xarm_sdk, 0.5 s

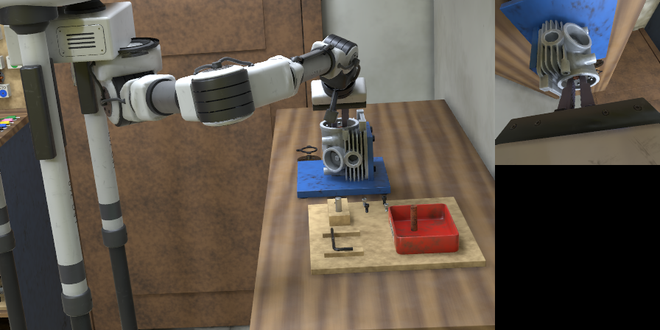R 649 164 149, -1 62 -79, -100 -1 0, 11. Base. Camera 628 -1573 657, -10 94 -32, 99 8 -8
arm.set_servo_cartesian([649.4, 163.7, 149.1, -179.9, 38.2, -89.4])
arm.set_gripper_position(83)
base.move(0.0, 0.0, 0.0)

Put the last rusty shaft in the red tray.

arm.set_servo_cartesian([649.5, 163.6, 188.1, -179.9, 38.2, -89.4])
arm.set_gripper_position(67)
